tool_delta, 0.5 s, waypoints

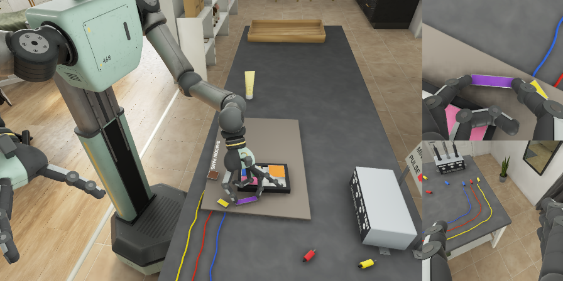R -280 369 251, 63 56 -54, -58 -13 -80, 126, tips 0 -75 145, 23 74 147, 0 74 147, -23 74 147. L 58 670 509, 14 80 -58, -97 0 -24, 55, tips 0 36 145, 23 -104 128, 0 -37 147, -23 22 98. Base. Camera 1634, -5 66 75, 100 7 0

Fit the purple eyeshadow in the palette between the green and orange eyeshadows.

R500500500500500500500i500500500m500500500r500500500 L498500503500500500488t500492499i500500500m500507500r500500500 B500500500
